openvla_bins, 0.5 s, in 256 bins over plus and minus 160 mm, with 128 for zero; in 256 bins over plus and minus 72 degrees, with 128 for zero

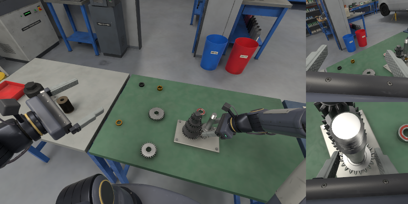R 259 123 703, -53 26 81, 54 -64 56, 65. L -189 -15 422, 66 -51 55, 70 69 -20, 110. Base. Camera 700, 0 -66 -75

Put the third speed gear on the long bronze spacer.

127 129 129 128 128 128 185 128 128 128 128 128 128 255 128 128 128
